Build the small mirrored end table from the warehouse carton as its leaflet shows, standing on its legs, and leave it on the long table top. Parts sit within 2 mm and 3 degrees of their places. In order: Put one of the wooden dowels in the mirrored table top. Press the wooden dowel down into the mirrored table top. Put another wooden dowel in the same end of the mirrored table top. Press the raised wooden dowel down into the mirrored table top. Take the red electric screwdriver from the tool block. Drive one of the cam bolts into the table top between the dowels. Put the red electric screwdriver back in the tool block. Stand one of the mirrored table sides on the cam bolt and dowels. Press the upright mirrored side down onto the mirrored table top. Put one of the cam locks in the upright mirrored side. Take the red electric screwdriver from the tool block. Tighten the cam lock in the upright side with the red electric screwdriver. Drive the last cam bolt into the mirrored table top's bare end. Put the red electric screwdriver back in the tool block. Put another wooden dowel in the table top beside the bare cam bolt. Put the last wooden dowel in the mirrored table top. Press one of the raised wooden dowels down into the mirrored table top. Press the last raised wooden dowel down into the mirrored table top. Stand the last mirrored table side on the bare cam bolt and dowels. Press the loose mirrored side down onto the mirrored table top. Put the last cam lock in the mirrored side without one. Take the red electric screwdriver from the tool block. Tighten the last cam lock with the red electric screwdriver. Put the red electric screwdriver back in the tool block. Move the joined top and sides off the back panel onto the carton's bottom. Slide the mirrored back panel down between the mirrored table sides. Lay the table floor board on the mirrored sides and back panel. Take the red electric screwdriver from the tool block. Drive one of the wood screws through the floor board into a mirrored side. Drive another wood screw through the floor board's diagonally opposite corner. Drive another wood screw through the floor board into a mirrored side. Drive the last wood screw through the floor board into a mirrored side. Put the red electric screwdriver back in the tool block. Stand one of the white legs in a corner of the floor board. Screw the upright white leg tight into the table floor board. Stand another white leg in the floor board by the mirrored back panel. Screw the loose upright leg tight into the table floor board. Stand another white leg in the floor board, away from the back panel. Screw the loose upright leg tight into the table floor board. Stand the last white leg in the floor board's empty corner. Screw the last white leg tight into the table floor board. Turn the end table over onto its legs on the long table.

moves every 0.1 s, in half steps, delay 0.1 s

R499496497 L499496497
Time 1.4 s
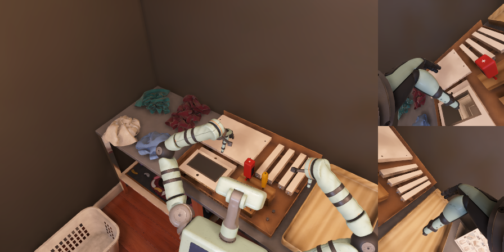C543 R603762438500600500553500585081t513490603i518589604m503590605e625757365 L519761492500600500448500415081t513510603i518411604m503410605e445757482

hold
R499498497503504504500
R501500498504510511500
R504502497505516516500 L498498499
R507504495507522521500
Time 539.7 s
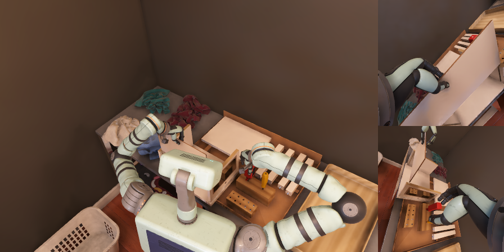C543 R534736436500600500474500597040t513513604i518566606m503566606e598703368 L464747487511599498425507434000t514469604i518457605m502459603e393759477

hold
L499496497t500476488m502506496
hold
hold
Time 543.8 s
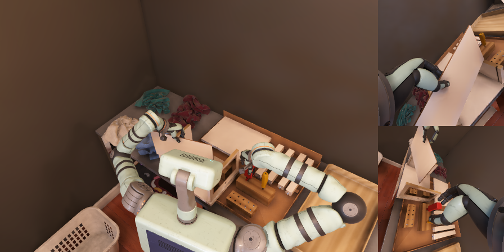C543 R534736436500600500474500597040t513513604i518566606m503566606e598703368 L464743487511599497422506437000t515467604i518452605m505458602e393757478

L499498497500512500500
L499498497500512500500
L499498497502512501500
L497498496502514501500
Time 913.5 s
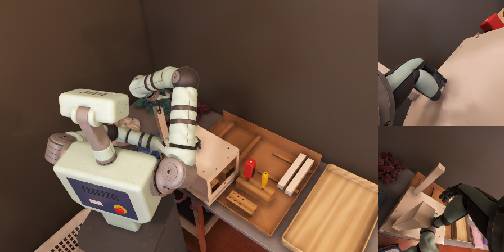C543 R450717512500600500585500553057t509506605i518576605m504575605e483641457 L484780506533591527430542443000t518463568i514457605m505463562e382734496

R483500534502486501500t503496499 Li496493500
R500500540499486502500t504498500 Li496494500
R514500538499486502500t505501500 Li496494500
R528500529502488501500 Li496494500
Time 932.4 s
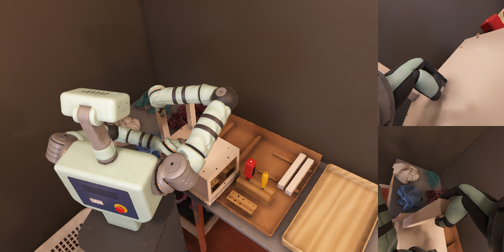C543 R443723512497600502486497599036t500515602i518559605m508567606e514666458 L485780506533590527430543443000t518463568i514458605m505463562e382734496

Rt508493501i499511500m497508499 Li499495500
Ri500504500m498501500 Li499495500
Rm499496500 Li499495500
Rt501501500 Li499495500
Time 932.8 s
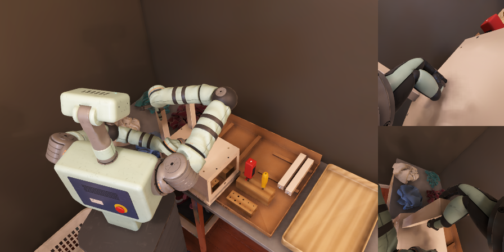C543 R443723512497600502486497599061t511503604i518575605m504578605e514666458 L485780506533590527430543443000t518463568i514458605m505463562e382734496

Rm500497500 Li499495500
R501496498 Li499495500
R504492497496496498500 Li499495500
R505490498496492496500 Li499495500
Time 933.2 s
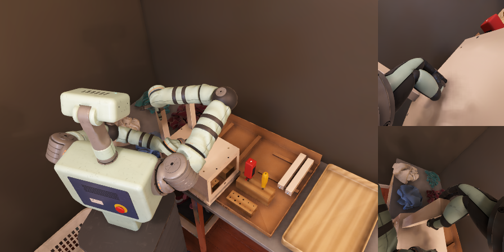C543 R443723512498600502485498599058t512504604i518575605m504575605e514666458 L485780506533590526430543443000t518463568i514458605m505463562e382734496

R508486497496486496500 Li499495500
R506486496497482496500 Li499495500
Li499495500
Li499495500
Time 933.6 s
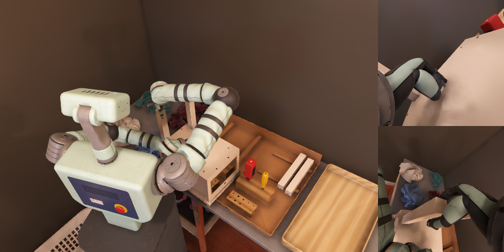C543 R444721512501600499475501597058t512504604i518575605m504575605e516665456 L485780506533590527430543443000t518463568i514458605m505463562e382734496

Li499495500
Li499495500
Li499495500
Li499495500
Li499495500
Li499495500
Li499495500
Li499495500
R497496496 Li499495500
R496496494 Li499495500
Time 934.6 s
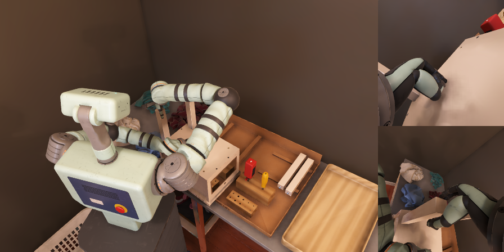C543 R444721511501600499475501597058t512504604i518575605m504575605e516665456 L485780506533590527430543443000t518463568i514458605m505463562e382734496

Li499495500
Li499495500
Li499495500
Li499495500
R501492498 L500498500i499495500
R498484499 L500490500i499495500
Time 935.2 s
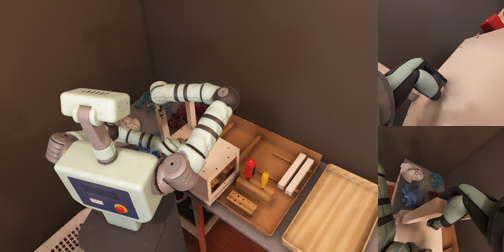C543 R444720511501600499475501597058t512504604i518575605m504575605e516665456 L485780506533590526430543443000t518463568i514458605m505463562e382734496

R501472498500498500500 L501476498i499495500
R505456498 L499460497i499498500
R505456498503498499500 L497458496i500502500
R500474496 L496476496i500502499
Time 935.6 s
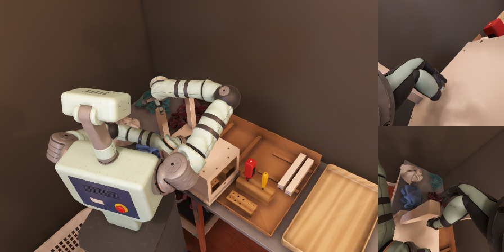C543 R445714511501600500474501597058t512504604i518575605m504575605e516662455 L485775506533591526430542443000t518463568i514458605m505463562e382733497

R497492496500498500500 L497492496i500502500
hold
hold
hold
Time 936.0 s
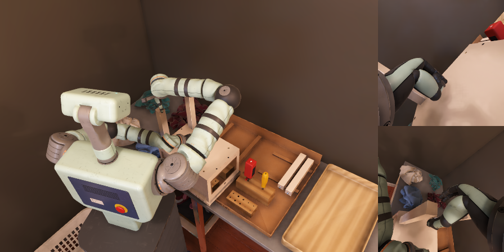C543 R445712511501600500473500596058t512504604i518575605m504575605e517661454 L485773506533591526430542443000t518463568i515461604m505463562e382732498

hold
hold
L499498497
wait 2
R528486498502496496500t501504500i500497500m500498500 L489464495e494482513
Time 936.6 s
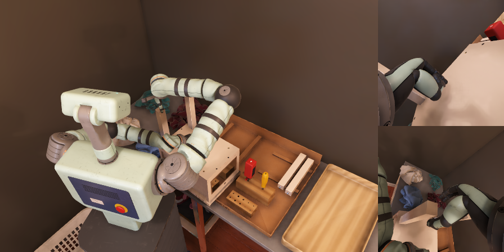C543 R445712511501600500473500596058t512504604i518575605m504575605e517661454 L485773506533591526430542443000t518463567i515461604m505463562e382732497

R557474497503492495500t501506500i500494500m500495500 L477430488e482470522
R580478495504488493500 L466414483e474468525
R597486494505486489500t500502500i500499500m499500500 L459408480e470468525
R605490496505486489500t501513500i500492500m500496500 L455404478e471466523
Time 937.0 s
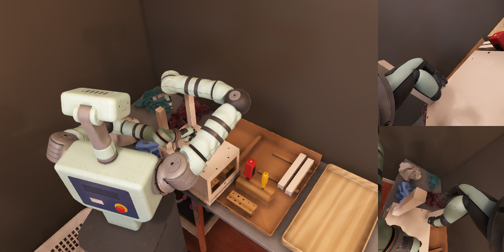C543 R459708511505600503466499594049t513509604i518570605m504571605e524662447 L479759504534590526430543443000t518463567i515461604m505463562e378727501

R604490498505486489500t500501500i500499500m500498500 L450402480e471462522
R602490497504486488500t500509500i500493500m500496500 L449402481e472458520
R602492497504486488500t499495500i500503500m500499500 L446404482e475454519
R602492497506486487500 L445404486e473450518
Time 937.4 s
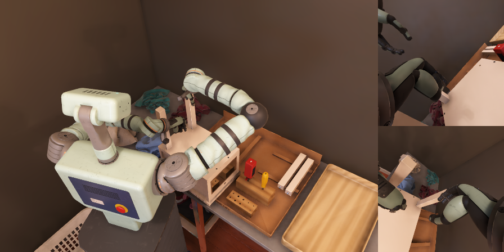C543 R483707511512599508456499590039t513516604i518565605m504568605e536666434 L469738499534590526430543443000t518463567i515461604m505463562e371719506

R602492497504484487500m500501500 L445404486e473446518
R602490497504484488500t500497500i500501500 L444404488e471436517
R603492495505486489500 L440406490
R603490495505486489500 L438406494
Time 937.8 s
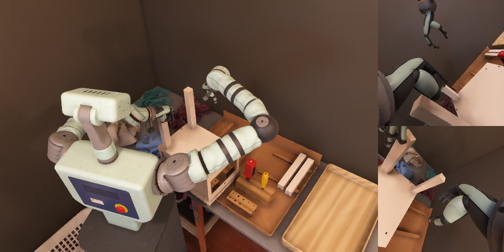C543 R509706511520597514444499583046t512510604i518568605m504569605e544671420 L455715497534590526430543443000t518463567i515461604m505463562e363704511

R600490496504486487500 L436408498
R602492497504486487500 L431412504
R602492497504486488500 L427416508499500502500
R600490496505486489500 L424422518498502504500
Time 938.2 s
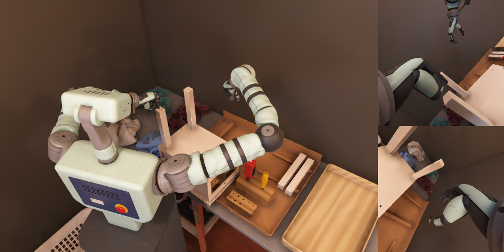C543 R530704511525595519437501577046t512510604i518568605m504569605e545673415 L443699497534590526430543443000t518463567i515461604m505463562e353692511

R600490496506486487500 L420430530500504504500e408472474
R596492496504486487500 L419448542499510506500e409502468
R588492499504488488500 L417464555496518509500e411524467
R565492499504490491500 L420482567496522513500e426532465
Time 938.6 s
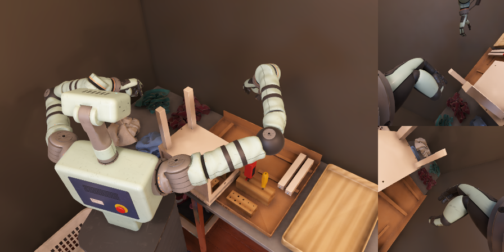C543 R555703510530592526428504569046t512510604i518568605m504569605e546676415 L424685506531592522423538449000t518463567i515461604m505463562e329687504

R541496498503494495500 L424502576496526516500e445540471
R519496498 L431516580495528515500e468542480
L437526582495526515500e484536488
L441536582496526516500e496536496
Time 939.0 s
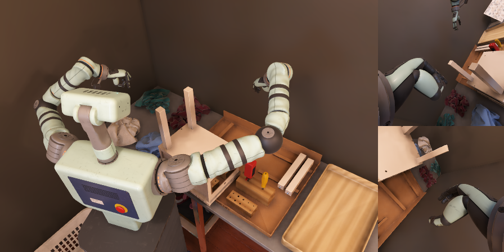C543 R561702510531591528426505567046t512510604i518568605m504569605e546677417 L411688521525596514412528462000t518463567i515461604m505463562e321694499

R496496498501500498500 L444538582496526516500
L446540582496524516500
L446536582496524516500
L442534581496526518500
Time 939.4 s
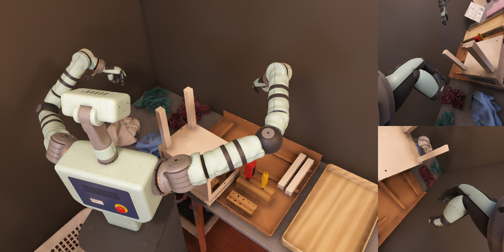C543 R561702510532590529426505567046t512510604i518568605m504569605e546677416 L397698542515599506403516483000t518463567i515461604m505463562e322700500

L440530580497526519500
L439522574498526517500
L440512566498524517500
L454504548498518513500
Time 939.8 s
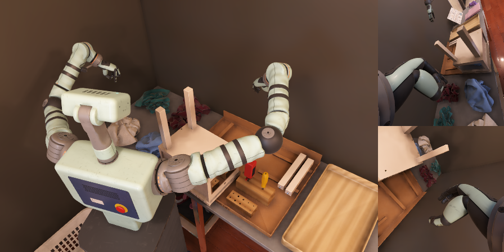C543 R561702511532590528426505567046t512510604i518568605m504569605e546677416 L385703557505600501400505500000t518463567i515461604m505463562e328697503

L470498530500512509500
R500496496 L483496512501506507500
L493496501
hold
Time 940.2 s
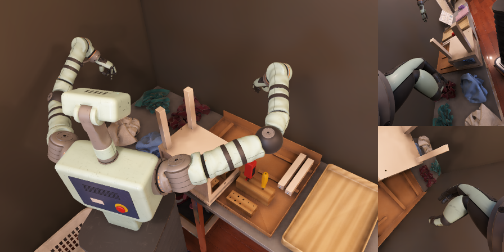C543 R561702510532590528426505567046t512510604i518568605m504569605e546677416 L379704563500600500400500508000t518463567i515461604m505463562e334692506

hold
hold
hold
hold
B500496500
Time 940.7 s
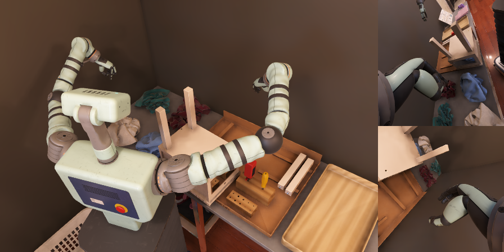C543 R561702510532590528426505567046t512510604i518568605m504569605e546677416 L379704563500600500400500508000t518463567i515461604m505463562e335691506

B499486501
B497473503
B495460505
B494450505
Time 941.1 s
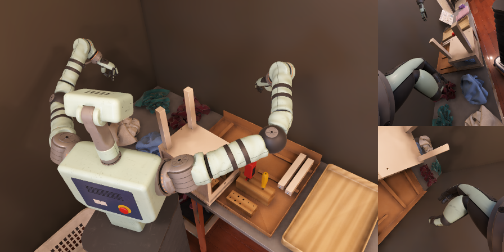C543 R568702508532590528426506566046t512510604i518568605m504569605e556677412 L386704559500600500400500507000t518463567i515461604m505463562e344691501

B494443505
B494441506
B494444506
B495451505
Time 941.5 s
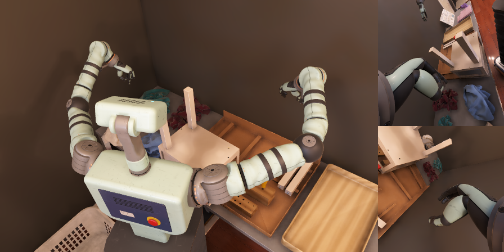C543 R590703499531590529424504565046t512510604i518568605m504569605e574677407 L407703547499600500400499506000t518463567i515461604m505463562e360691492

B496461504
B497474503
hold
hold
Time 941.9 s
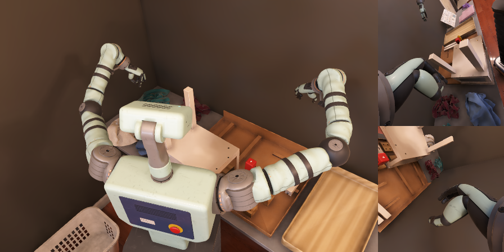C543 R603703496530590530424504564046t512510604i518568605m504569605e589677402 L419703541499600500400499505000t518463567i515461604m505463562e375691484

hold
hold
hold
hold
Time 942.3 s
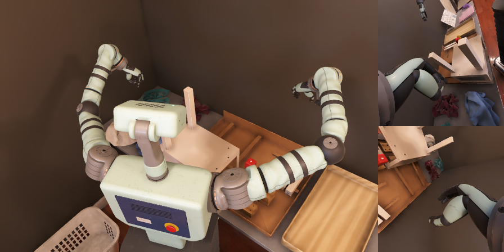C543 R600702496531590529424505564046t512510604i518568605m504569605e590677402 L416704543500600500400500505000t518463567i515461604m505463562e375691484

hold
hold
L496498498
hold
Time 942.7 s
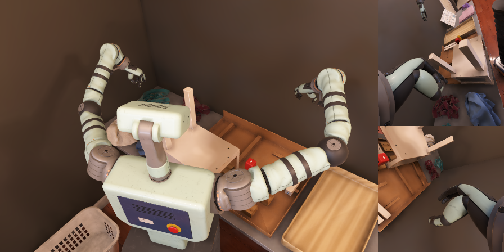C543 R602703496531590530424505565046t512510604i518568605m504569605e590677401 L419703542499600500400499505000t518463567i515461604m505463562e375691484

R494496499
R496500498 L497502496
R500510496e501522507 L500508496e502510501
R502520496e502540510 L502518496e501518503
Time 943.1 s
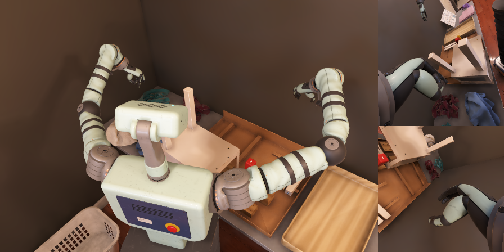C543 R601703496531590530424505565046t512510604i518568605m504569605e590677401 L417704542500600500400500505000t518463567i515461604m505463562e375692484

R501530498e502548510 L501528498e501528503
R501532498e503548508 L498532499e500534504
R498540499e503554508 L496542498e498542504
R496546498e504556506 L496548498e496544503
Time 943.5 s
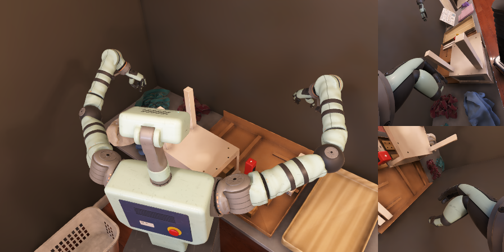C543 R602711496531590530424505565046t512510604i518568605m504569605e590687402 L418712542499600500400499505000t518463567i515461604m505463562e374698484

R496536498e502546505 L499538497e498536504
R497528496e501538507 L500530496e500532504
R499528497e501538507 L499528497e500532504
R499534497e503542508 L499532497e499536506
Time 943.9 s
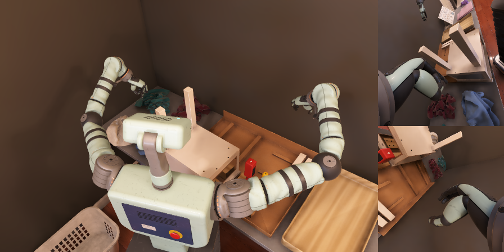C543 R601720496531590530424505565046t512510604i518568605m504569605e591697402 L418721542500600500400500505000t518463567i515461604m505463562e373706484

R499538497e503548508 L499536497e499542506
R498536499e503546508 L498536499e499540506
R498532499e503540508 L498534499e499536506
R499528497e503538508 L497530496e497534505
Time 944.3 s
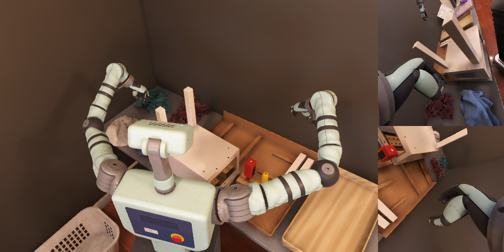C543 R601729496531590530424505564046t512510604i518568605m504569605e592707403 L418730543499600500400499505000t518463567i515461604m505463562e372715485

R500530496e503538508 L497530496498500499500e499534506
R499530497499500502500e503538508 L499530497e501534507
R498532499e503538508 L501532498e499534506
R498532499e504538506 L499532497e496534507
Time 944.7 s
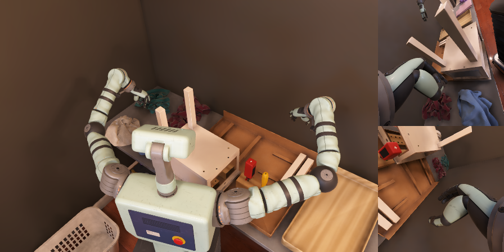C543 R601736496530591529424505565046t512510604i518568605m504569605e593715403 L418737542500600499400500505000t518463567i515461604m505463562e371723486

R499532497e504540506 L498532499e496538507
R499536497e505546507 L499536497e497542510
R498540499e505548507 L499540497e496544507
R499534497e504540506 L498534499e496538507
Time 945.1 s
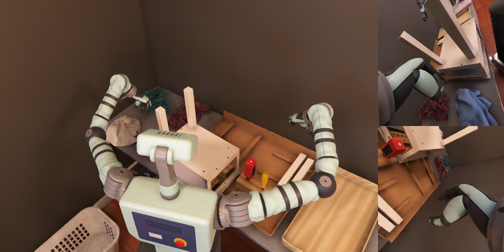C543 R601745497530591529424505565046t512510604i518568605m504569605e594724403 L418746543500600499400500505000t518463567i515461604m505463562e369731487

R499534497e504540504 L499534497500500500500e496538507
R499534497e505542507 L497536496e496540507
R499528497e504538506 L499528497e496534507
R499530497e505538507 L499530497e496534509
